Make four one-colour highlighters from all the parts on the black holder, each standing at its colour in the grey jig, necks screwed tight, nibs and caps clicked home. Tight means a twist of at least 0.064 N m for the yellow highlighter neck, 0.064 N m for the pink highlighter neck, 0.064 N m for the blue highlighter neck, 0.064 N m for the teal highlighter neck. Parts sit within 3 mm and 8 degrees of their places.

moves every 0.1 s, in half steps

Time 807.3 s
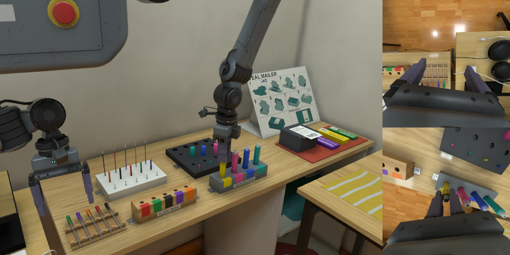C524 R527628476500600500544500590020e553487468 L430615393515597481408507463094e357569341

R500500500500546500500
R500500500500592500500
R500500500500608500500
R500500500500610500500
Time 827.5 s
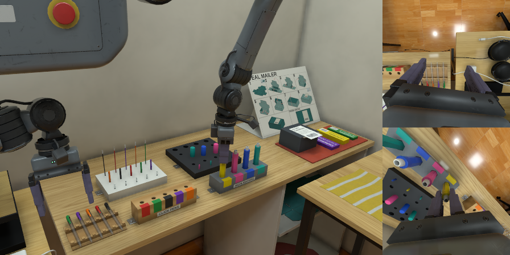C524 R527629476500600500484500401019e553488467 L430615393515597481408507463094e357569341

R500500500500610500500
R500500500500608500500e504500493
R500500500500608500500
R500500500502610500500
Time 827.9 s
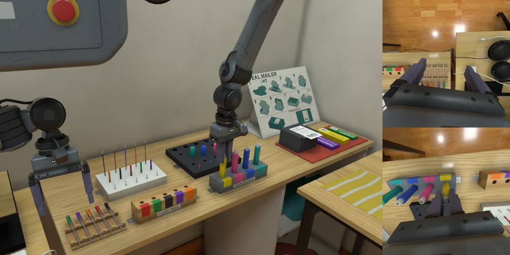C524 R527629476500600500416500445019e554489466 L430615393515597481408507463094e357568341

R500500500502610500500
R500500500500610500500
R500500498500610500500
R500500500500610500500
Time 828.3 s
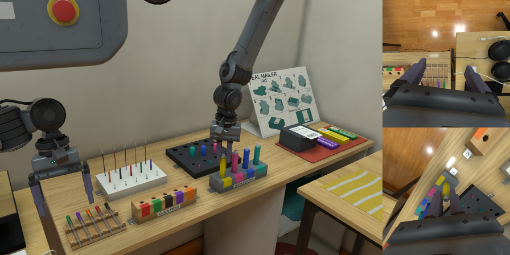C524 R527629475500600500403500525020e554489466 L430615393515597481408507463094e357568341

R500500500500602502500
R500500500500564500500
R500500500500524500500
hold
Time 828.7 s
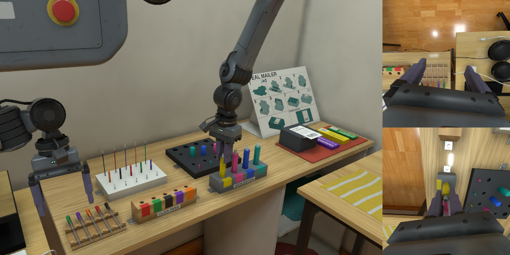C524 R527629476500600500426500567019e554489466 L430615393515597481408507463094e357568341

hold
R500500500500500500513
hold
hold
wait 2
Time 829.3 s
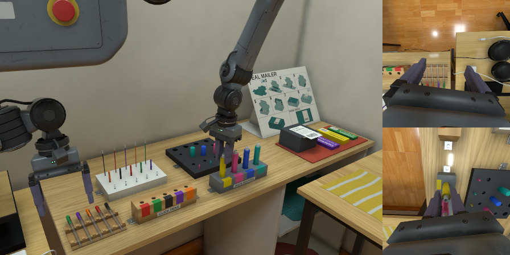C524 R527629476500600500426500568032e554489466 L430615393515597481408507463094e357568341

hold
hold
hold
R500474500500500500487
R499450502500496500500
